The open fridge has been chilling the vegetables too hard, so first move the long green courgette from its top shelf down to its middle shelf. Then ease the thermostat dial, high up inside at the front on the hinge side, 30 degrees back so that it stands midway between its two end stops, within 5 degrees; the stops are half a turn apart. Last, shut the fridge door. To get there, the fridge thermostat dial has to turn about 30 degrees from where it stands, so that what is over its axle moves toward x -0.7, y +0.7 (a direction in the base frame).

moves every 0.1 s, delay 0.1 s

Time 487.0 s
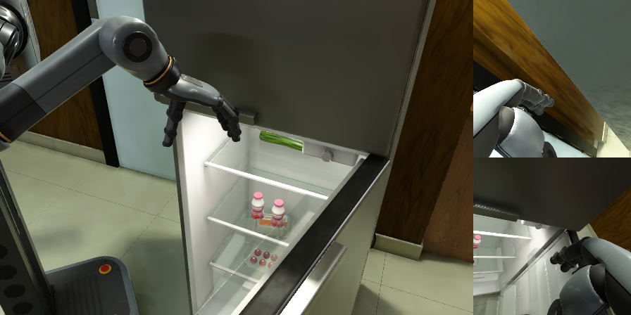C535 R481601420500600500592500539096t517487622i529606624m506607625r482607621e383588380 L440568627500600501408500461096t517513622i529394624m506393625r482393621e337563626

hold
R500501500 L500501500
R500503500e500503500 L500503500e500503500
R500507500e500507500 L500506500e500507500
R500510500e500511500 L500510500e500511500
R500513500e500513500 L500513500e500514500
R500515500e500516500 L500516500e500516500
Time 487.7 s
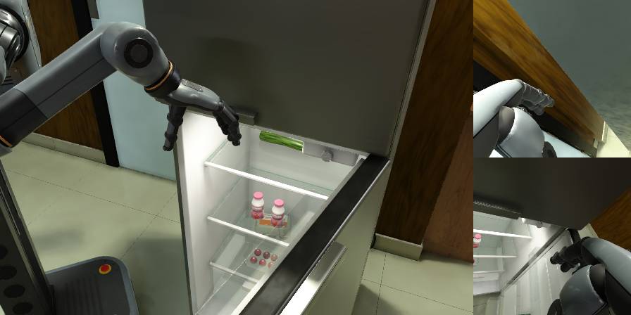C535 R481604420500600500592500539096t517487622i529606624m506607625r482607621e382591380 L440571627500600501408500461096t517513622i529394624m506393625r482393621e337565626

R500518500e500518500 L500518500e500518500
R500521500e499520500 L500521500e499520500
R500524500e498521500 L500524500e498521500
R500523500e499521500 L500523500e498521500
R499521500e500521500 L500521500e500520500
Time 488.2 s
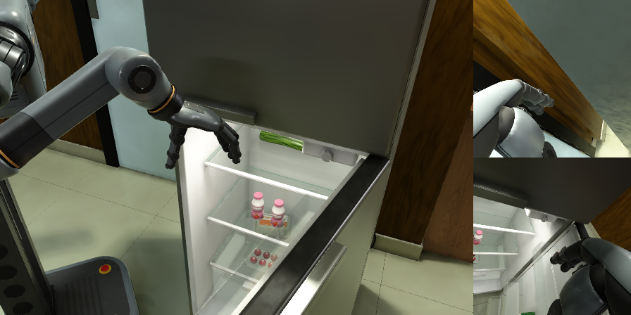C535 R481615420500600500592500539096t517487622i529606624m506607625r482607621e382601380 L440582627500600501408500461096t517513622i529394624m506393625r482393621e337576626

R499521500e500522500 L500521500e500521500
R500522500e500522500 L499521500e500522500
R500521500e500522500 L499521500e500522500
R500522500e500522500 L500522500e500522500
R500522500e500522500 L500522500e500522500
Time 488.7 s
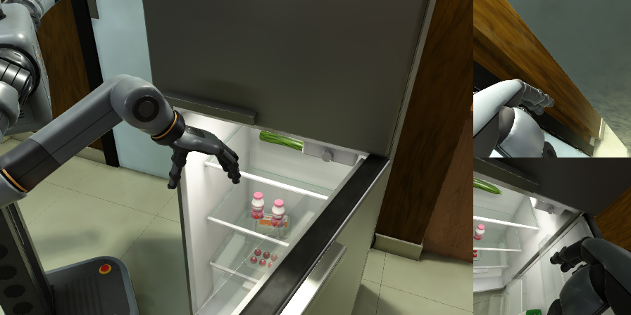C535 R481627420500600500592500539096t517487622i529606624m506607625r482607621e382613380 L440594627500600501408500461096t517513622i529394624m506393625r482393621e337588626

R500522500e500522500 L500522500e500522500
R500522500e500522500 L500522500e500522500
R500522500e500522500 L500523500e500522500
R500520500e500521500 L500521500e500522500
R500519500e500520500 L500519500e501520500
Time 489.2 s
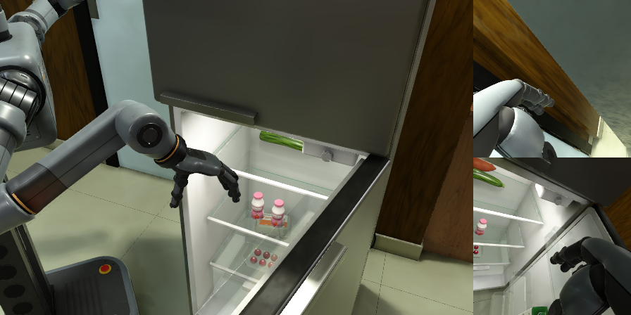C535 R481639420500600500592500539096t517487622i529606624m506607625r482607621e382625380 L440607627500600501408500461096t517513622i529394624m506393625r482393621e337600626

R500519500e500520500 L500519500e500519500
R500520500e500520500 L500519500e500520500
R500519500e500520500 L500519500e500520500
R500519500e500519500 L500519500e500520500
R500519500e500519500 L500520500e500519500
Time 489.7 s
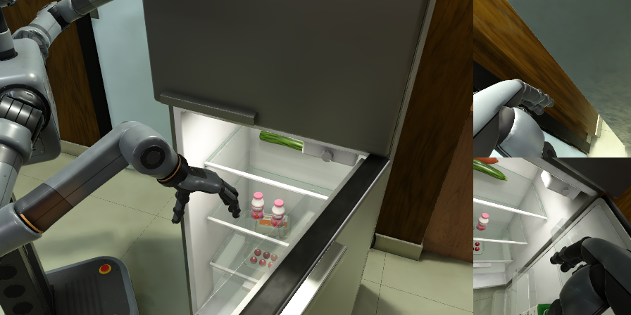C535 R481650420500600500592500539096t517487622i529606624m506607625r482607621e382636380 L440617627500600501408500461096t517513622i529394624m506393625r482393621e337611626

R500520500e500519500 L500519500e499519500
R500519500e500519500 L499519500e500519500
R500519500e500519500 L499519500e500519500
R500519500e500519500 L500519500e500519500
R499519500e500519500 L500519500e500519500
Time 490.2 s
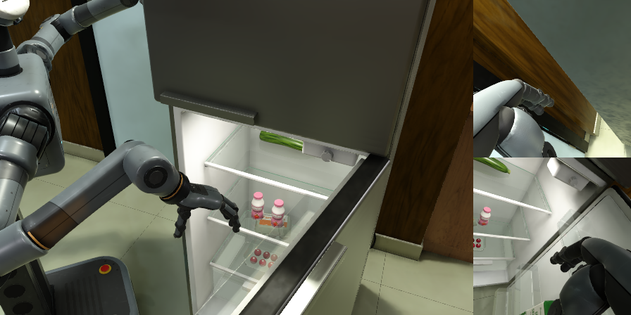C535 R481660420500600500592500539096t517487622i529606624m506607625r482607621e382647380 L440628627500600501408500461096t517513622i529394624m506393625r482393621e337621626

R499519500e500519500 L500519500e500519500
R500520500e500520500 L500520500e500520500
R500519500e500520500 L500519500e501520500
R500519500e500520500 L500520500e500520500
R500520500e500520500 L500520500e500520500
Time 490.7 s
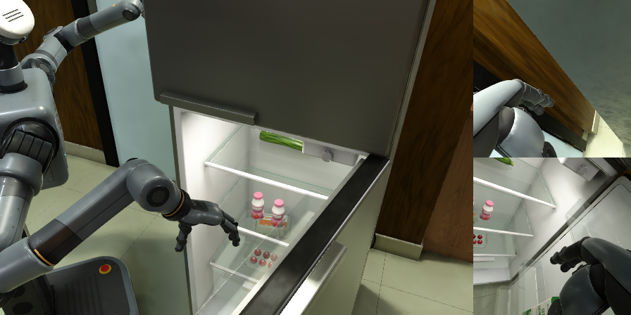C535 R481671420500600500592500539096t517487622i529606624m506607625r482607621e382658380 L440639627500600501408500461096t517513622i529394624m506393625r482393621e337632626

R500520500e500520500 L500520500e500520500
R500520500e500520500 L500519500e500520500
R500519500e500519500 L500519500e500520500
R500518500e500519500 L500518500e500519500
R500518500e500518500 L500519500e500518500
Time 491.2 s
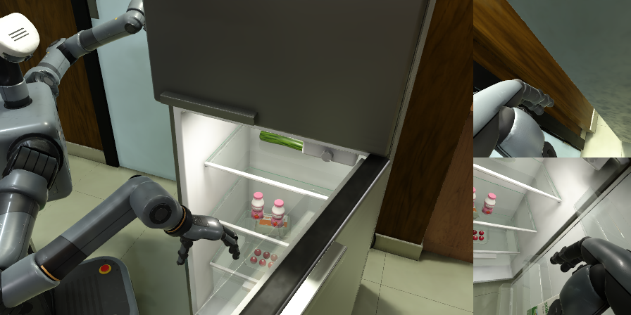C535 R481682420500600500592500539096t517487622i529606624m506607625r482607621e382668380 L440650627500600501408500461096t517513622i529394624m506393625r482393621e337643626

R500518500e500518500 L500519500e500518500
R500518500e500518500 L500518500e500518500
R500518500e500518500 L500517500e500518500
R500518500e500518500 L500517500e500518500
R500517500e500518500 L500517500e500518500
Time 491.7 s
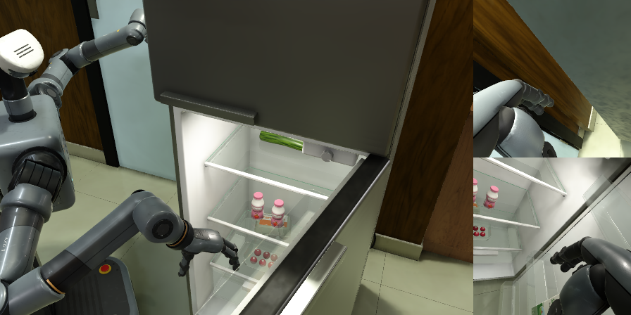C535 R481692420500600500592500539096t517487622i529606624m506607625r482607621e382678380 L440660627500600501408500461096t517513622i529394624m506393625r482393621e337653626

R500515500e501517500 L500516500e500517500
R500513500e501516499 L500513500e501516500
R500510500e501513499 L499509500e502513500
R500506499e501508500 L499506500e501509499
R500502500
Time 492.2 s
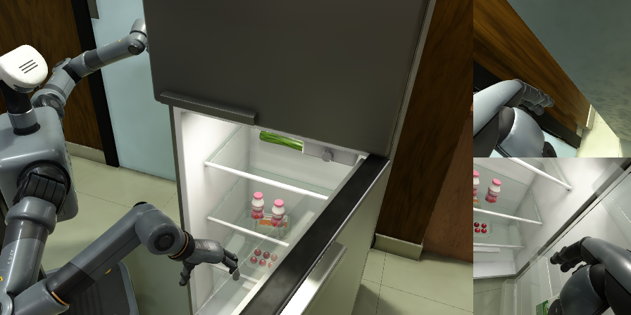C535 R481700420500600500592500539096t517487622i529606624m506607625r482607621e382687380 L440668627500600501408500461096t517513622i529394624m506393625r482393621e337662626

hold
hold
hold
R501499505501499499500t500504501i500496501m500496500r500496500
R504497511503497498500t500509502i499491501m500490500r501490500
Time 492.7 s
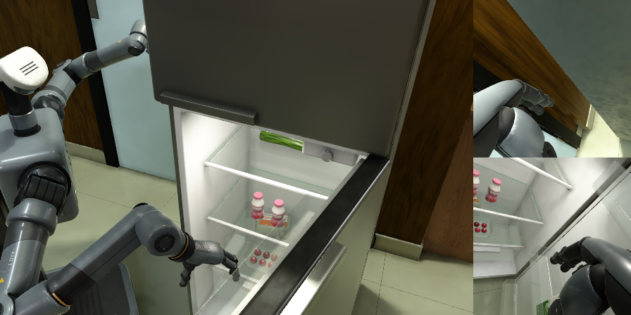C535 R481700420500600500592500539096t517487622i529606624m506607625r482607621e383688380 L440668627500600501408500461096t517513622i529394624m506393625r482393621e337663626

R508494521505495496500t500510501i499489501m500488500r501488500
R511491530507493495500t500512501i499488500m500488500r501489500
R514489538509491493500t500512500i499488500m500488500r501488500
R516488542511489492500t500503500i500499500m500499500r501494500
R517488544511489492500t500513500i500493500m500496500r500495500
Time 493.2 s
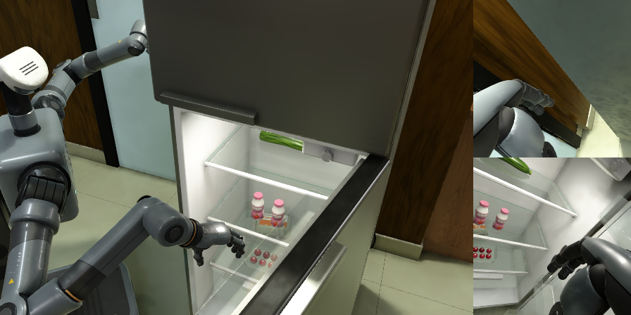C535 R487696436509599513586486549068t517504624i527588625m506589625r484589621e388689381 L440668627500600501408500461096t517513622i529394624m506393625r482393621e337663626

R517488545511489492500t500503500i500497500m500496500r500498500
R517487545512489491500t500507500m500497500r500498500
R517487544511490491500t501517498i499490499m500493499e524499506
R517489545510491492500t500499500i500501500m500499500e525495506
R518491546508492492500i500502500
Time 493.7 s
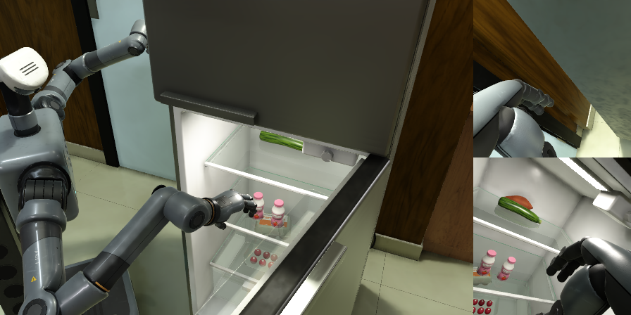C535 R497689462518592535571463561048t517518623i527580625m506584624r484586621e401689383 L440668627500600501408500461096t517513622i529394624m506393625r482393621e337663626

R518493547505494492500
R518496547503496493500
R517497547501498493500
R518498547499499493500e535498520
R518499548499499493500
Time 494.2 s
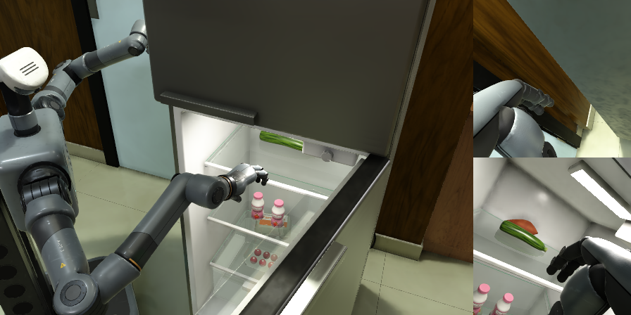C535 R506686488526587542559452564060t517509624i527585625m506586625r484586621e418683389 L440668627500600501408500461096t517513622i529394624m506393625r482393621e337663626

R518499549499499492500
R518498549499499492500
R517498549499500493500 L500500500
R517499549499500493500
R518499549498499493500
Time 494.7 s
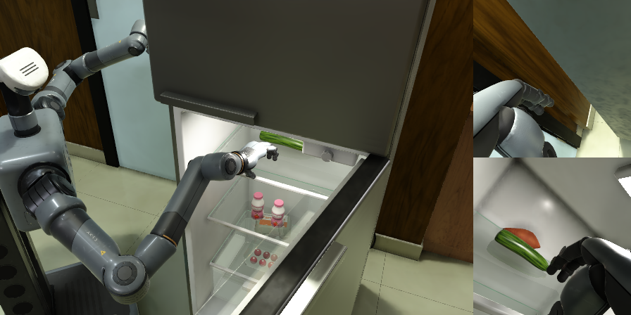C535 R516685514536584540552446566060t517509624i527585625m506586625r484586621e437689408 L440668627500600501408500461096t517513622i529394624m506393625r482393621e337663626

R518499549498499493500
R517499549499499493500
R515499544499499493500
R513499537499500494500
R509500526499500496500
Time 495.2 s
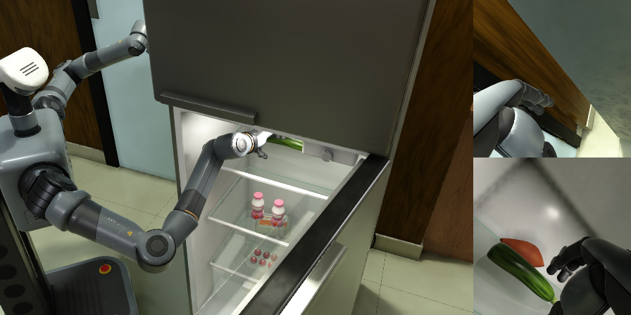C535 R525684540545581538544443569060t517509624i527585625m506586625r484586621e449692431 L440668627500600501408500461096t517513622i529394624m506393625r482393621e337663626

R506500516500500497500
R503499508
hold
hold
hold
R502501504499500501500
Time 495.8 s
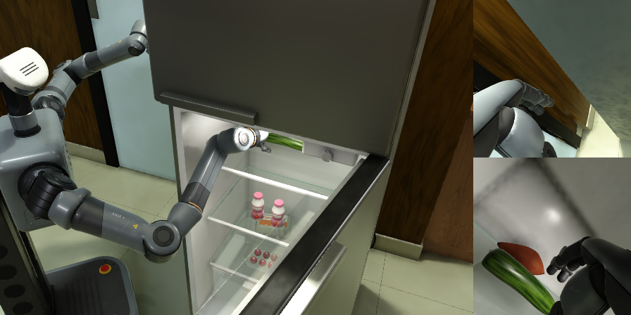C535 R528684546548579538542441570060t517509624i527585625m506586625r484586621e451693440 L440668627500600501408500461096t517513622i529394624m506393625r482393621e338663626

R506503510
R510504518498500502500
R514505525496500503500
R515506529496500503500
R515507529496500503500 L500500500
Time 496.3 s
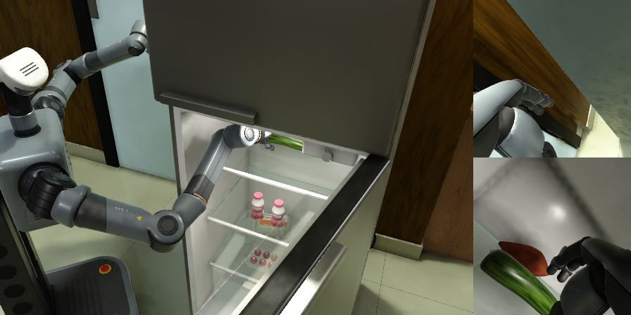C535 R532686553545582535544446572060t517509624i527585625m506586625r484586621e453689448 L440668627500600501408500461096t517513622i529394624m506393625r482393621e338663626

R514509525495501504500
R511510519494501504500
R507512512494501505500
R504513507493502505500
R502510504494502504500
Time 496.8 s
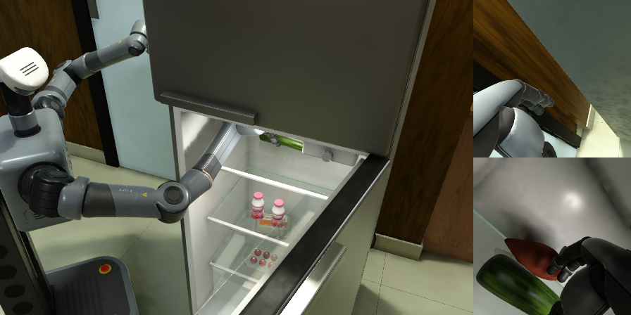C535 R538691565539589526548457576060t517509624i527585625m506586625r484586621e455681466 L440668627500600501408500461096t517513622i529394624m506393625r482393621e338663626

R501507503497501502500
R500503501499500501500
hold
Rt500499500
hold
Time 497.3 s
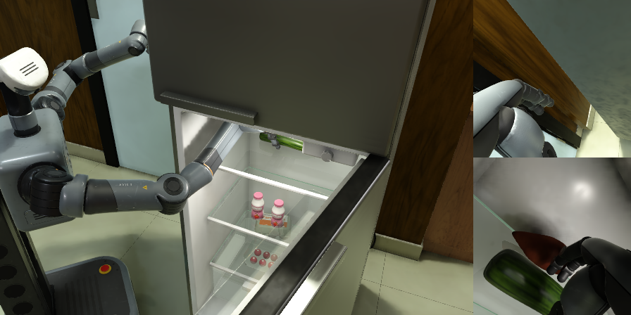C535 R538695566535592520551464578060t517509624i527585625m506586625r484586621e454679470 L440668627500600501408500461096t517513622i529394624m506393625r482393621e338663626

Rt500501500i500497500m500497500r500497500
Rt500504500i500495500m500495500r500495500
Rm500495500
Rt500504500i500495500m500495500r500495500
Rt500503500i500495500m500495500r500495500
R500500500t500504500i500495500m500495500r500495500
Ri500495500m500495500r500495500
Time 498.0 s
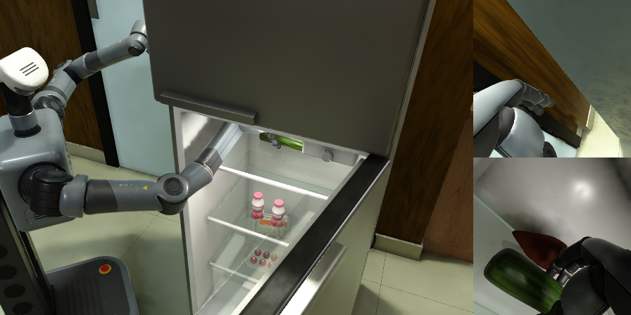C535 R538695566535592520551464578048t517513624i526578625m506579625r485579621e454679470 L440668627500600501408500461096t517513622i529394624m506393625r482393621e338663626

Rt500504500i500495500m500495500r500495500
Rt500504500i500495500m500495500r500495500
Rt500500499i500495500m500500499r500495500
Rt500504499i500498499m500499499r501494500
Rt501512498i500495499m500497499r500497499
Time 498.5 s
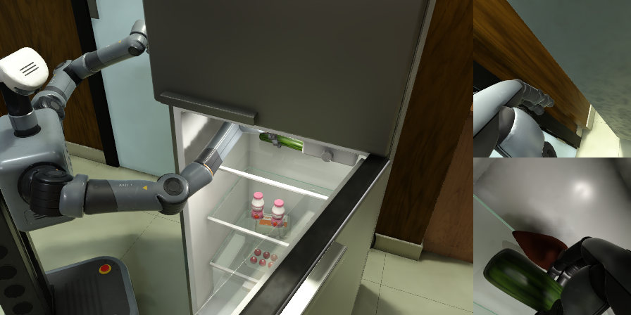C535 R538695566535592520551464578040t517516624i526572625m506573625r485572621e454679470 L440668627500600501408500461096t517513622i529394624m506393625r482393621e338663626

Rt502521496i499492498m500495499r500497499
Rt501522496i499491498m500495499
Rt501521496i499489498m500494499
hold
hold
R500500500m500494498
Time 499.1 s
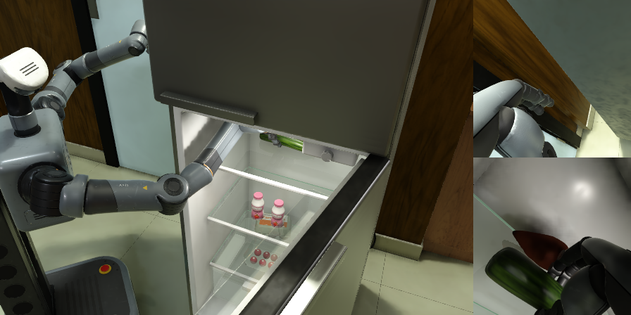C535 R538695566535592520551464578036t517519623i526571625m506572624r485571621e454679470 L440668627500600501408500461096t517513622i529394624m506393625r482393621e338663626

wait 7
R499498498501500499500
R498494496502500498500
R497488492505499496500
R494484489507498495500
R491485483507498494500
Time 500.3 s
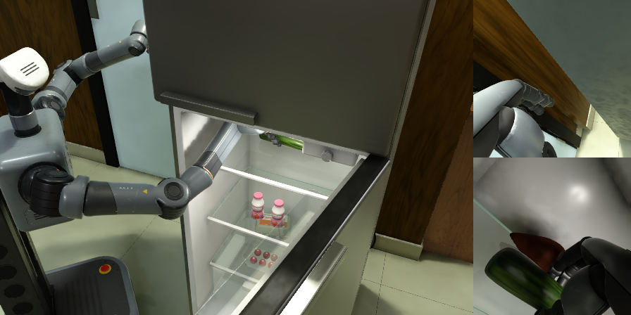C535 R538693565538589524549459577036t517519623i526571625m506572624r485571621e455681466 L440668627500600500408500461096t517513622i529394624m506393625r482393621e338663626

R489485478508498494500
R486488474507499495500
R485491473506499496500
R488494478504499497500
R493496486503499498500
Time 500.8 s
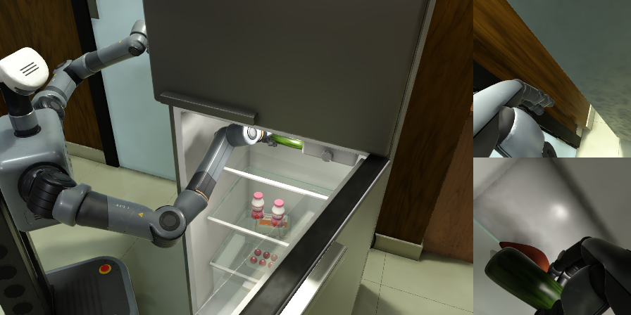C535 R532686553546581536543444571036t517519623i526571625m506572624r485571621e453690448 L440668627500600500408500461096t517513622i529394624m506393625r482393621e338663626

R497498494
R499499498
hold
hold
R499499494
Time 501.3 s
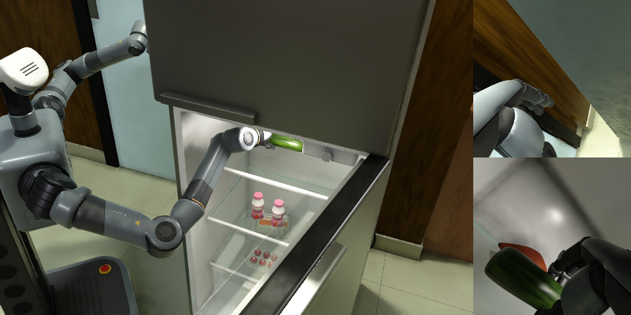C535 R530685549547580539541442570036t517519623i526571625m506572624r485571621e452692443 L440668627500600501408500461096t517513622i529394624m506393625r482393621e338663626

R499499487500500501500e499497487
R499500475500501502500e497496478
R498501465500501503500
R497501457500502504500
R497501452500502505500
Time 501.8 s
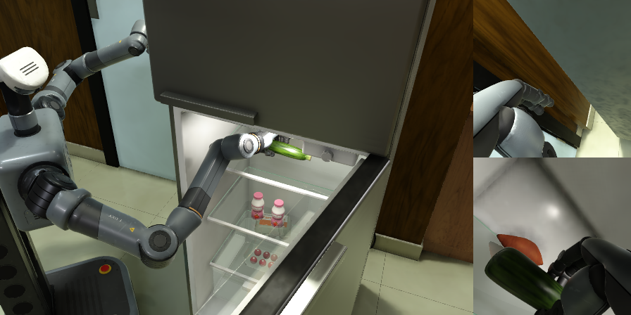C535 R529686537544581538544443570036t517519623i526571625m506572624r485571621e450691434 L440668627500600500408500461096t517513622i529394624m506393625r482393621e337663626

R497501449501501505500
R497501449501501505500
R497501449500502505500
R498502450500503505500
R500506453500504505500
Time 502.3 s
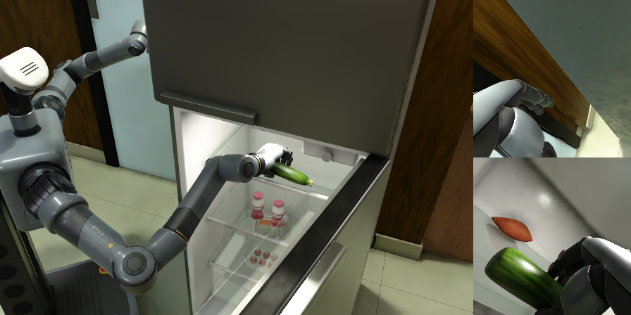C535 R528687509539584537551447567036t517519623i526571625m506572624r485571621e442687412 L440668627500600500408500461096t517513622i529394624m506393625r482393621e338663626

R504512459500505504500
R510521467500509503500
R514529474500513503500
R518537481500515502500
R521541485500517501500
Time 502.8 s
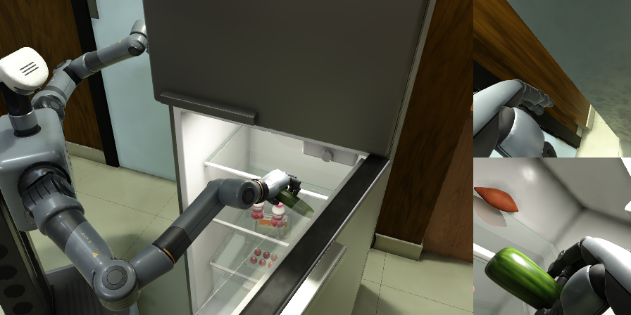C535 R533698490539587532565450557036t517519623i526571625m506572624r485571621e433687402 L440668627500600500408500461096t517513622i529394624m506393625r482393621e337663626

R522543487500518501500
R522543488499517500500
R521541492499515500500
R520539499499511500500
R519536511498504498500
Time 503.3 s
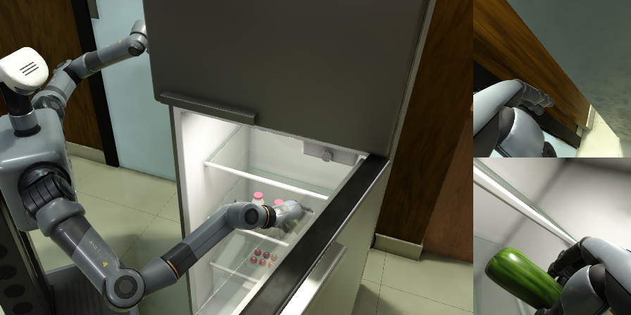C535 R545721483545588519580452535036t517519623i526571625m506572624r485571621e432705413 L440668627500600501408500461096t517513622i529394624m506393625r482393621e337663626

R518533522496498497500
R517530532495492497500
R516528538495488497500
R516527540495486497500
R516526540495486497500
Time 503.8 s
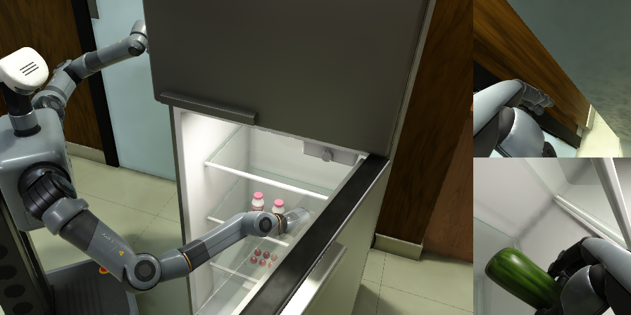C535 R554740498546587517574452547036t517519623i526571625m506572624r485571621e438710429 L440668627500600501408500461096t517513622i529394624m506393625r482393621e337663626

R514524537495488498500
R512522532495491500500
R511519524495494502500t500519496m500493498
R509516517495497503500
R506513510496499504500
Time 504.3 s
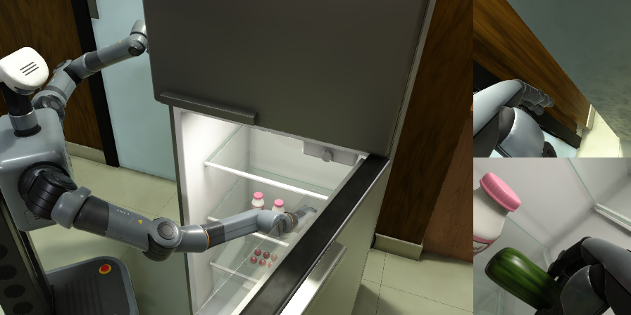C535 R561754515543589517564457564036t517519623i526570625m506572624r485571621e449700449 L440668627500600501408500461096t517513622i529394624m506393625r482393621e337663626

R505508506496500504500
R505503502497501502500
R503501502e502490520
R500501501499501501500e502493512
Re502497504
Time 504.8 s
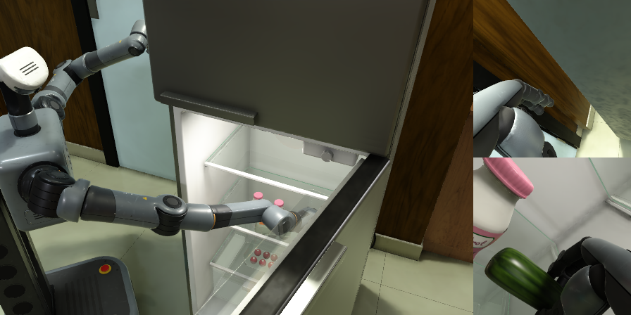C535 R563757517539591512566463566036t516519623i526570625m506572624r485571621e452691463 L440668627500600501408500461096t517513622i529394624m506393625r482393621e338663626

hold
hold
R500500500t501515497i500492498m500495498r500498500
Rt500505500i500497500m500498500r500499500
Rt500499500i500501500m500501500r500501500
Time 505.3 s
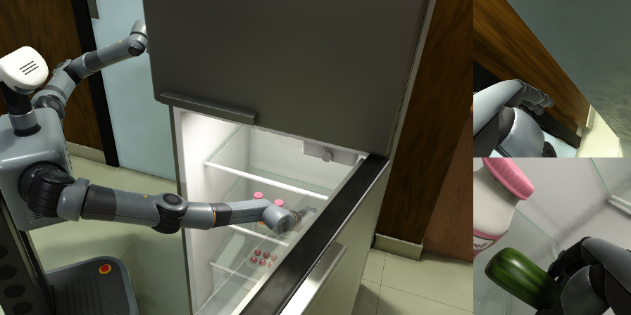C535 R563757517539592511566464565036t516518623i526570625m506572624r485571621e452691464 L440668627500600501408500461096t517513622i529394624m506393625r482393621e337663626

Rt500499500
Rt500499500i500502500m500502500r500502500
Rt500499500i500502500m500503500r500503500
Rt500496500i501508500m500506500r499508500
Rt501491500i501511500m500510500r499511500
Rt501493500m500508500
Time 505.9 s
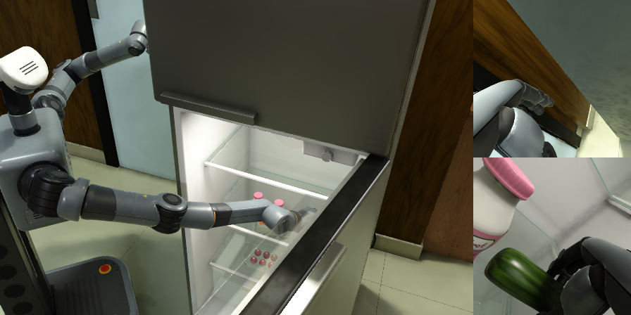C535 R563757517539592511566464565047t516514624i526577625m506577624r485577621e452691464 L440668627500600501408500461096t517513622i529394624m506393625r482393621e337663626

R500500500t501496500
hold
Rr500501500
Rt500498500
R501498497501500499500e501504488
R498496497503499498500e501508474
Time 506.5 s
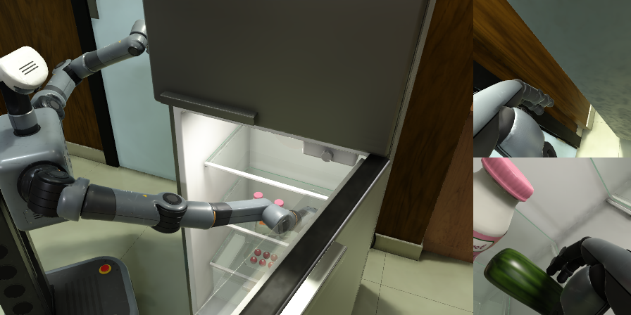C535 R563757517539592511567464565057t517510624i527584625m506584624r484584621e452690464 L440668627500600501408500461096t517513622i529394624m506393625r482393621e337663626

R494493496505499496500t500501500e497515465
R491488495506499495500t500501500e491521464
R488482490508499495500
R487474483510501495500
R483469477513504498500
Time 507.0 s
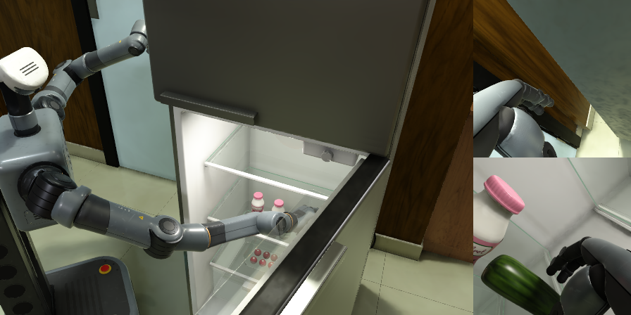C535 R560752514544588520563454563058t517509624i527584625m506584624r484584621e449699447 L440668627500600500408500461096t517513622i529394624m506393625r482393621e338663626

R479466472514506502500
R477465470515507505500
R476464470515508506500
R475465470515508507500
R475466470515507507500
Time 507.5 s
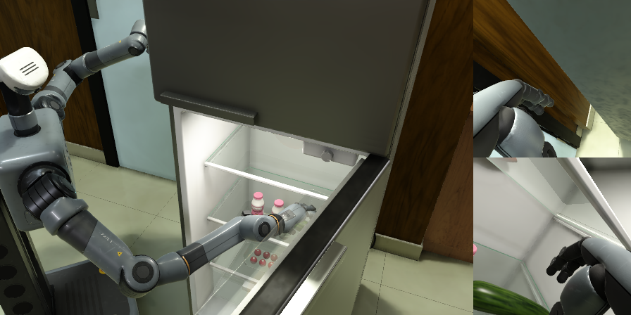C535 R549733500544582536571443541058t517509624i527584625m506584624r484584621e436708423 L440668627500600500408500461096t517513622i529394624m506393625r482393621e338663626

R475466470515507507500
R475466471515508507500
R475466471516508508500
R475466471516507508500
R477468473514507507500e477496478
